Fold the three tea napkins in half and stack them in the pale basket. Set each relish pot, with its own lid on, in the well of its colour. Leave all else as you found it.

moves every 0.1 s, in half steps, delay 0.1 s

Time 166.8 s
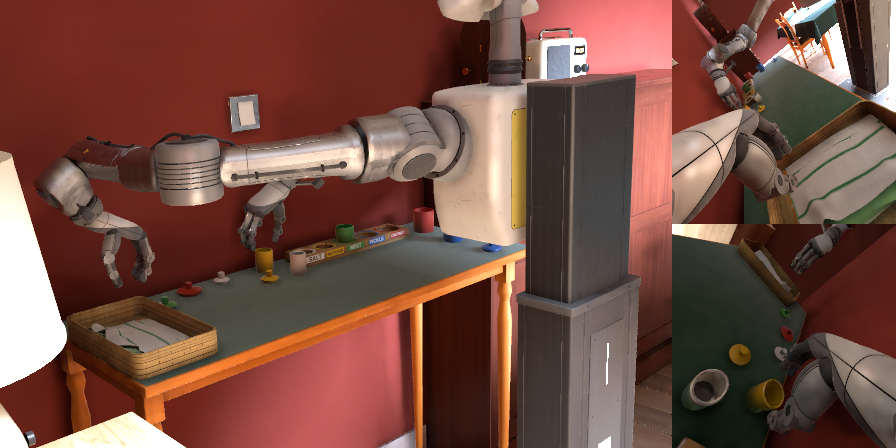C514 R449630728486598515426499433062t512512634i526590635m507590635r489544571e560584746 L392619626500600500425500434031t515473634i525425635m506425635r489424632e439555561

R502514501502500501500
R504522500
R504522500
R502522501
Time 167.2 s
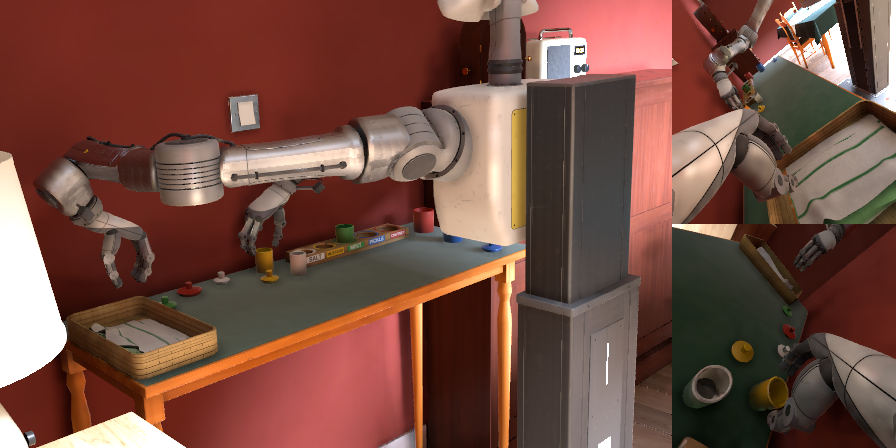C514 R449634729486598516426500433062t512512634i526590635m507590635r489544571e560585746 L391619626500600500425500434031t515473634i525425635m506425635r489424632e439555561

R502522501
R503514499
R504504500
hold
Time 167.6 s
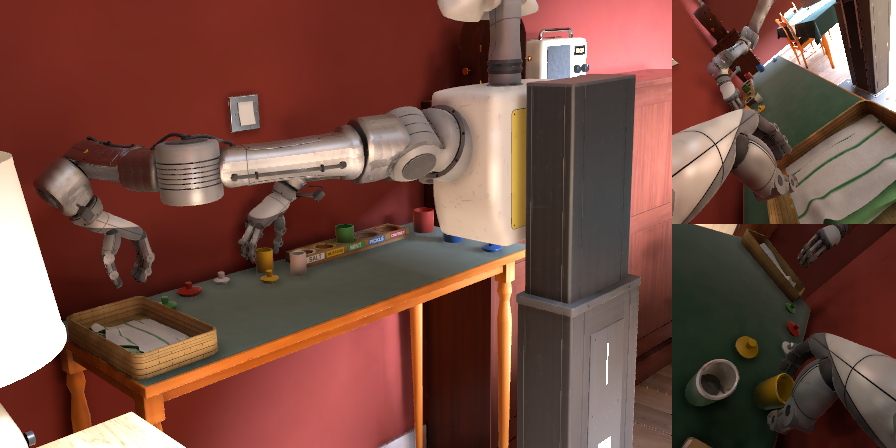C514 R448638729486598515426500433062t512512634i526590635m507590635r489544571e560588745 L391619626500600500425500434031t515473634i525425635m506425635r489424632e439555561

Rt500503500i500497500m500497500
Rt501505500i500495500m500495500
Ri500495500m500495500
Rt501504500i500495500m500495500
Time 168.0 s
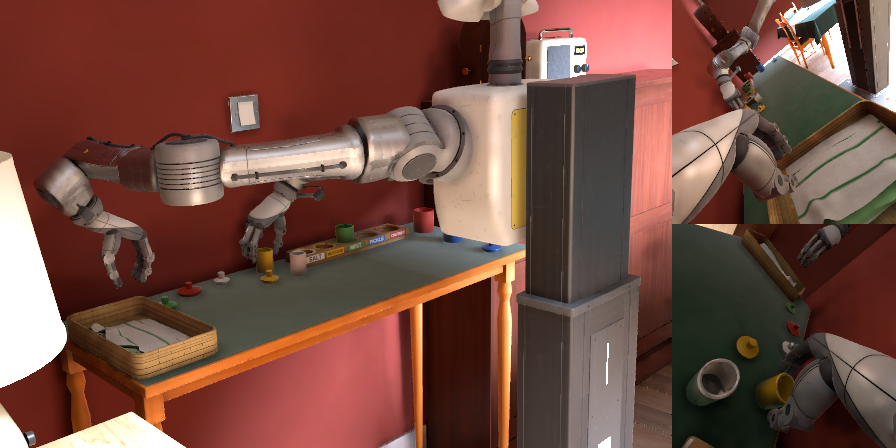C514 R449638729486598515426500433056t513515634i526587635m507587635r489544571e561588745 L391619626500600500425500434031t515473634i525425635m506425635r489424632e439555561

Rt501504500i500495500m500495500
R503498499i500495500m500495500
Rt501504500i500495500m500495500
Rt501504500i500495500m500495500
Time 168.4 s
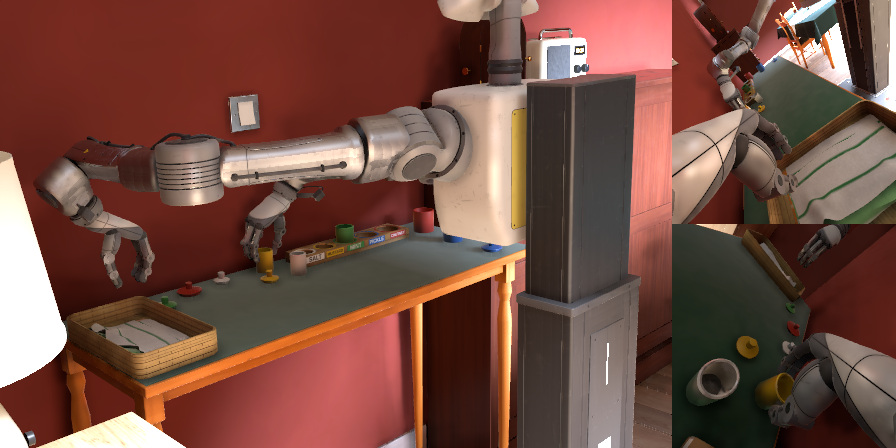C514 R449638729486598515426500433045t513519634i526581635m507581635r489544571e561588745 L391619626500600500425500434031t515473634i525425635m506425635r489424632e439555561

Rt501504500i500495500m500495500
Rt500499500i500495500m500499500
Rt500501500i499500500m500499499
Rt501508499i499498500m499496499r500500499
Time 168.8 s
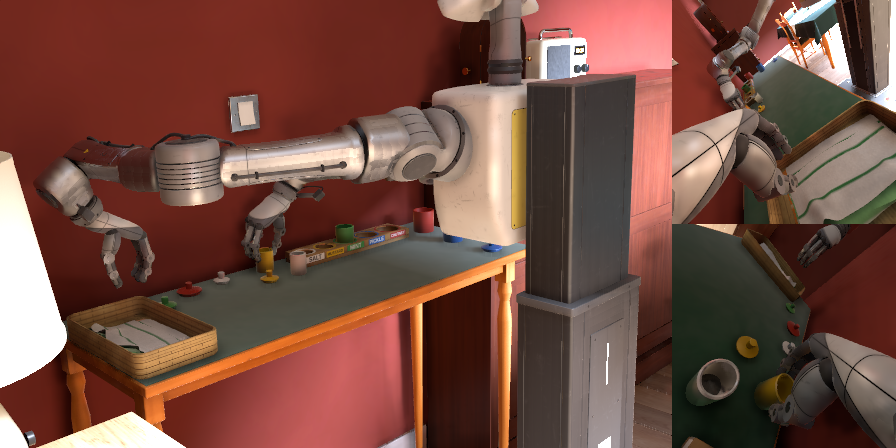C514 R449638729486598515426500433041t513520634i526576635m507578636r489544571e560588745 L391619626500600500425500434031t515473634i525425635m506425635r489424632e439555561

Rt501516497i499496499m499493498r500500497
Rt501518496i499493498m500492497
Rt501516497i499492498m500492497r500500497
Rt501517497i499491498m500490497r500500497
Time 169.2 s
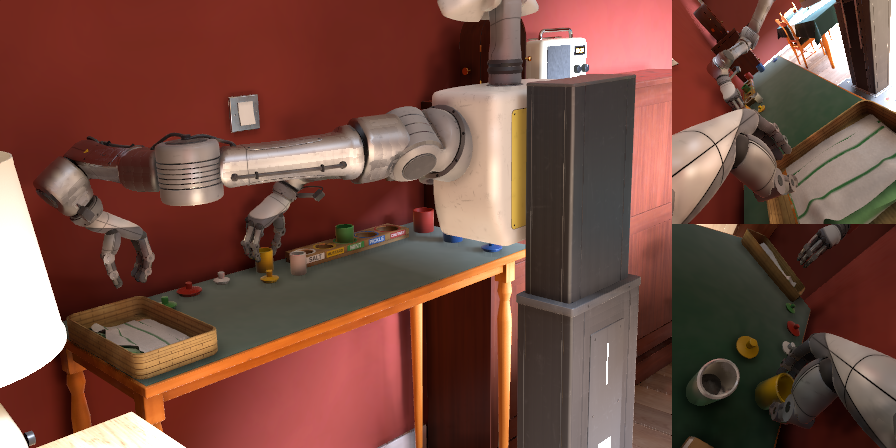C514 R449638729486598515426500433038t514523634i525576635m507577635r489544568e560588745 L391619626500600500425500434031t515473634i525425635m506425635r489424632e439555561

Rt501517497r500500497
Rt501517497r500500497
Rt501518496r500501497
R503494499500502500500t501518496r500501497
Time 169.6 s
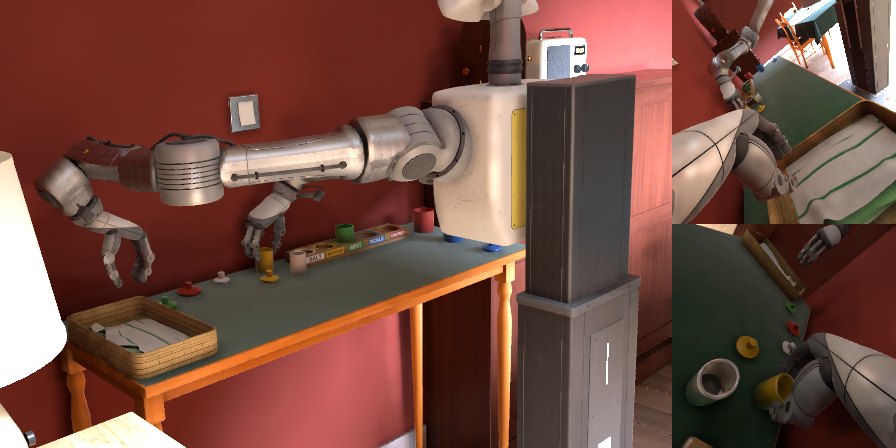C514 R449638729486598515426500433037t514522634i525576635m507576635r489544565e560588745 L391619626500600500425500434031t515473634i525425635m506425635r489424632e439555561

R504482500t501518496r500501497
R506468501502504501500t501518496
R511460501502508501500t500518496r500501498
R519460503500514500500t500518496
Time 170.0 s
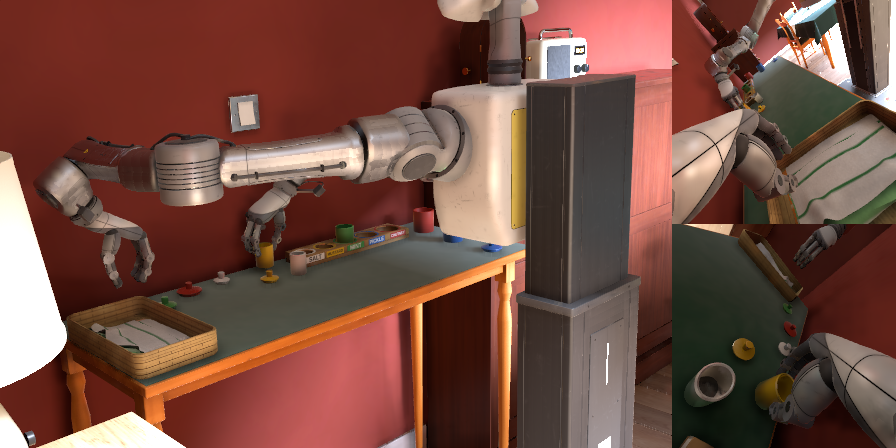C514 R449634729486598517424500435037t514522634i525576635m507577635r489545561e561587746 L391619626500600500425500434031t515473634i525425635m506425635r489424632e439555561

R536464514500522500500t500518496r500502499
R552470526500530500500t500518496
R562478536500534500500t500518496
R567484541498534499500t500518496
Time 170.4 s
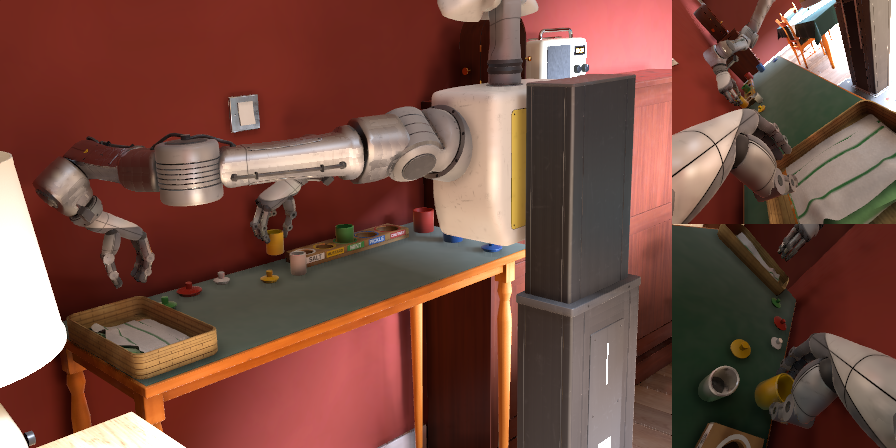C514 R457627733489598519413500450037t514522634i525576635m507577635r489547560e568587751 L391619626500600500425500434031t515473634i525425635m506425635r489424632e439555561

R564492541498532499500t500518496
R558496540500526500500t500518496
R556500540500524500500t500518496
R554502539500522500500t500518496e546506516
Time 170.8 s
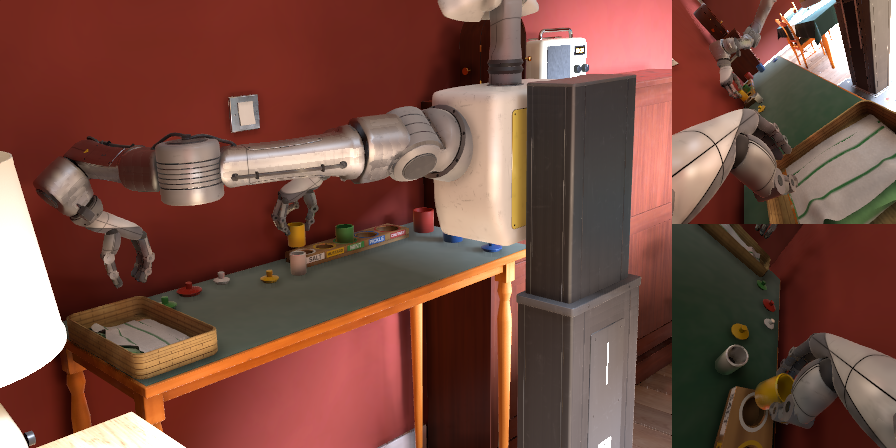C514 R470626742493598520405499470037t514522634i525576635m507577635r489547560e581590756 L392619626500600500425500434031t515473634i525425635m506425635r489424632e439555561

R555506541501520498500t500518496
R554506540501516498500t499518496
R546508537500512500500t499518496
R537508530500510500500t499518496m500491498
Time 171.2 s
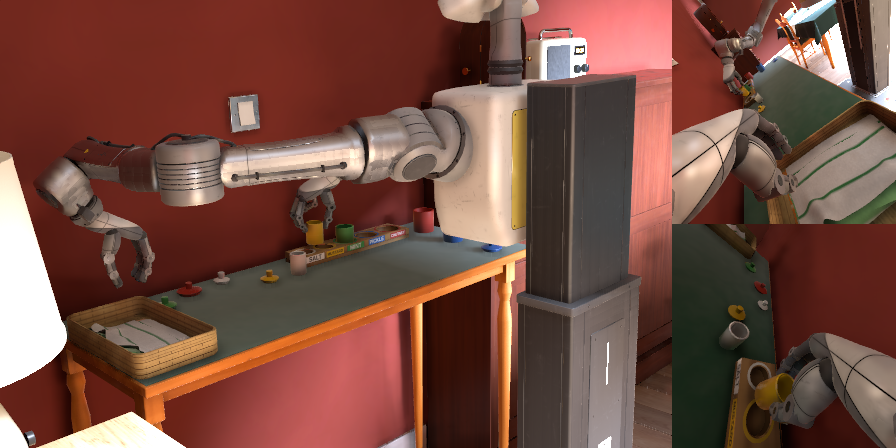C514 R481627751496598521401500484037t514522634i525576635m507577635r489547560e592592759 L392619626500600500425500434031t515473634i525425635m506425635r489424632e439555561

R528508521500508500500t499518496
R520504514t499518496
R512502506t499518496
Rt499518496
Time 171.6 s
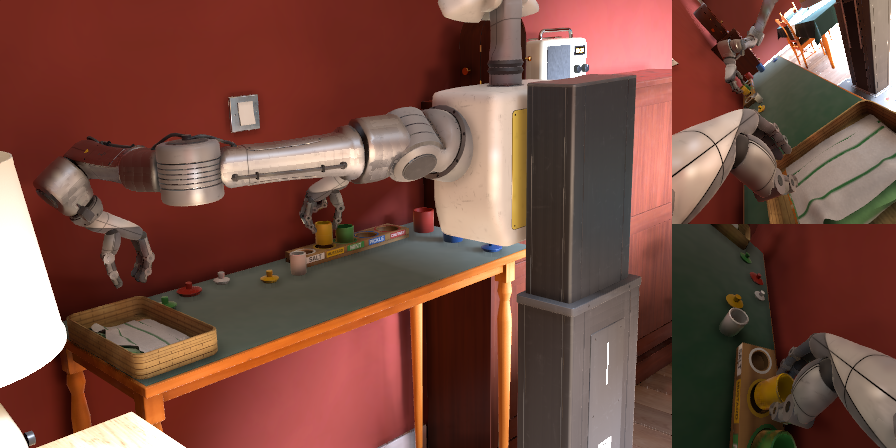C514 R486629755497598521401500488037t514522634i525576635m507577636r489547560e598593760 L391619626500600500425500434031t515473634i525425635m506425635r489424632e439555561

Rt499518496
Rt499518496
R502498501t499517496
R501502503t499517496
R499506502t499518496
R500506500t499518496
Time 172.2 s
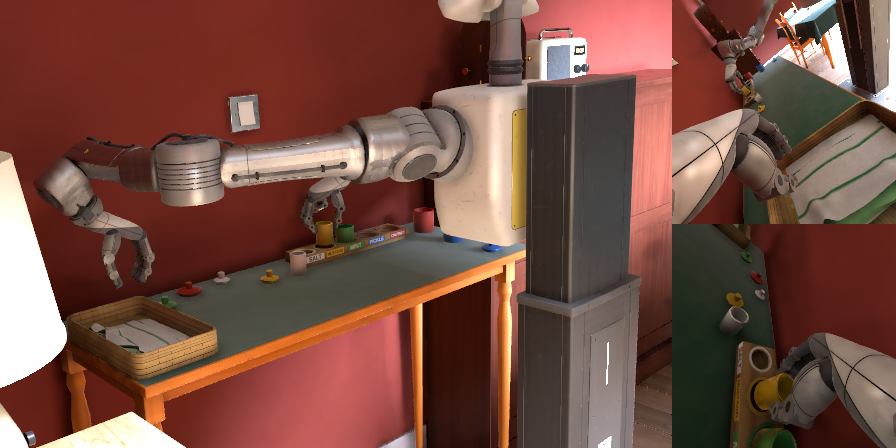C514 R486630756497598521401500488037t514522634i525576635m507577636r489547560e599593760 L392619626500600500425500434031t515473634i525425635m506425635r489424632e439555562

R500506500t498517496
R503508499t498517496
R503508499t498517496
R503508499t498518496
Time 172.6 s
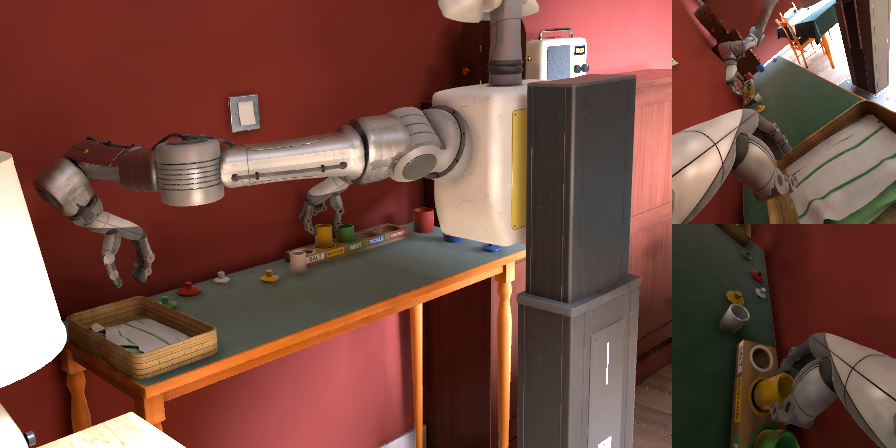C514 R486631756497598521401500488037t514522634i525576635m507577636r489547560e598594760 L391619626500600500425500434031t515473634i525425635m506425635r489424632e439555561

R504508500t498518496
R504508500t498517496
R503508499t498517496
R503508499t498517496
